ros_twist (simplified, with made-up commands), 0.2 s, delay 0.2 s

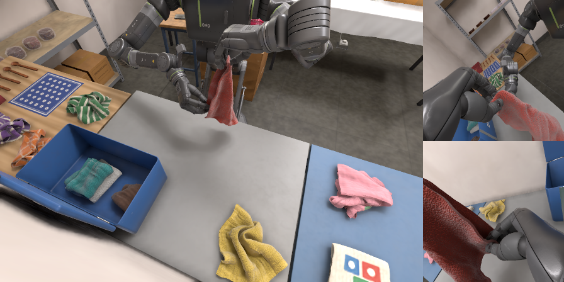R 494 77 987, 4 91 -42, 100 -5 1, 0, tips 14 39 126, 21 52 126, 3 50 126, -12 47 122, -27 49 110. L 495 140 1180, -12 -31 -94, 29 90 -33, 0, tips 22 -43 122, 20 -61 126, 4 -55 124, -12 -52 121, -28 -55 109. Base. Camera 965 214 1514, -53 -14 -84, -25 97 0

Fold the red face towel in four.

right_twist: {linear: {x: -0.011, y: -0.041, z: 0.044}, angular: {x: -0.37, y: -0.06, z: -0.01}}
right_gripper: {position: 0.000}
right_thumb: {thumb_x: 0.000, thumb_y: 0.000, thumb_z: 0.000}
right_index: {index_x: 0.000, index_y: 0.000, index_z: 0.000}
right_middle: {middle_x: 0.000, middle_y: 0.000, middle_z: 0.000}
right_ring: {ring_x: 0.000, ring_y: 0.000, ring_z: 0.000}
right_little: {little_x: 0.000, little_y: 0.000, little_z: 0.000}
left_twist: {linear: {x: -0.004, y: 0.027, z: -0.005}, angular: {x: 0.05, y: 0.02, z: 0.58}}
left_gripper: {position: 0.000}
left_thumb: {thumb_x: 0.000, thumb_y: 0.000, thumb_z: 0.000}
left_index: {index_x: 0.000, index_y: 0.000, index_z: 0.000}
left_middle: {middle_x: 0.000, middle_y: 0.000, middle_z: 0.000}
left_ring: {ring_x: 0.000, ring_y: 0.000, ring_z: 0.000}
left_little: {little_x: 0.000, little_y: 0.000, little_z: 0.000}
cmd_vel: {linear: {x: 0.000, y: 0.000}, angular: {z: 0.00}}
